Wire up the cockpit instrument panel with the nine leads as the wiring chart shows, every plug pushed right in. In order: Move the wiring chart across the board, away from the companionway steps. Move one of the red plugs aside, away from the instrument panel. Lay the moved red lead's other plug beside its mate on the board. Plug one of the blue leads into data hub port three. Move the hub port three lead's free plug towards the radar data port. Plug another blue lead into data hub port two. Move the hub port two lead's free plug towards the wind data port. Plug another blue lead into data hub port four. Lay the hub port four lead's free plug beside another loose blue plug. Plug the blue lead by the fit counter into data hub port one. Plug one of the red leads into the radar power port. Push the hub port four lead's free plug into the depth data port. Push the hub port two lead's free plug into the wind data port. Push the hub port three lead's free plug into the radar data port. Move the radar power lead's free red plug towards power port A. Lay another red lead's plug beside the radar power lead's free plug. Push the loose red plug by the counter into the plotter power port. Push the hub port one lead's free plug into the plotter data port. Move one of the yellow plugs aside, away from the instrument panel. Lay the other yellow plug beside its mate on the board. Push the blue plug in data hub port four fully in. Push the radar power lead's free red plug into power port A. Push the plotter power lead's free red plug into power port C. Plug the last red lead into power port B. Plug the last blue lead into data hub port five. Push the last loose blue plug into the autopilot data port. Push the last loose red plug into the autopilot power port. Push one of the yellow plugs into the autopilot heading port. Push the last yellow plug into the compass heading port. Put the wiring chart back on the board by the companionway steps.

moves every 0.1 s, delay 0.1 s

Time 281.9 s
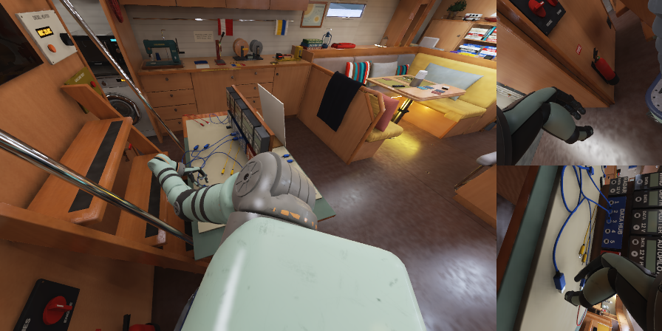C545 R453654374557574464554500584012t513522605i513557606m505537562e464604315 L445719157500600501589500455023t512478604i518443605m504443605e498613130 E427544

hold
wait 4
R503498500
hold
hold
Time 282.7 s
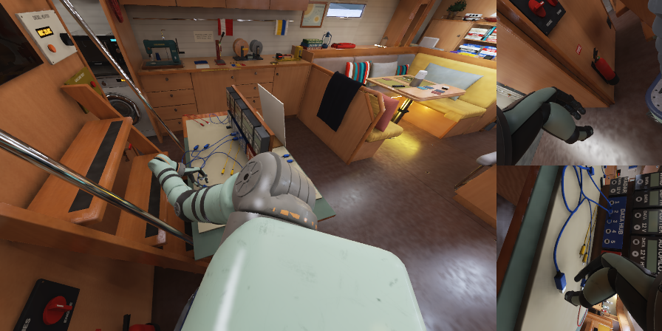C545 R453654374557574464554500584012t513522605i513557606m505537562e464605314 L445719157500600501589500455023t512478604i518443605m504443605e499613130 E427544

R501504501
R502508502
R502511502
R502512502
